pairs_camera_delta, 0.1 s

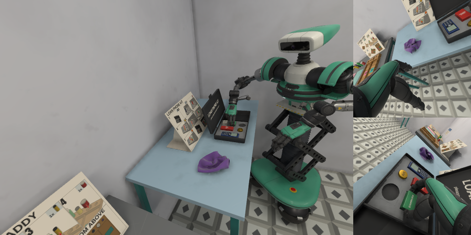R 427 40 1213, 14 88 45, -46 46 -76, 51, tips 14 12 124, 24 78 125, 6 78 125, -10 43 56, -22 42 51. L 527 136 769, 15 89 43, 98 -8 -17, 96, tips 15 12 123, 21 -106 124, 4 -106 125, -13 -107 122, -28 -104 102. Base. Camera 669, -15 -89 -44

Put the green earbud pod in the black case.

R: position x=+0 y=+1 z=+1 rotation rx=+0.2 ry=+0.0 rz=-0.1 grip=+1 thumb thumb_x=+0 thumb_y=-1 thumb_z=+0 index index_x=+0 index_y=+1 index_z=+0 middle middle_x=+0 middle_y=+1 middle_z=+0 ring ring_x=+0 ring_y=-1 ring_z=+0 little little_x=+1 little_y=-1 little_z=+0 | L: position x=+0 y=+0 z=+0 | base forward=+0 left=+0 turn_left=+0.0
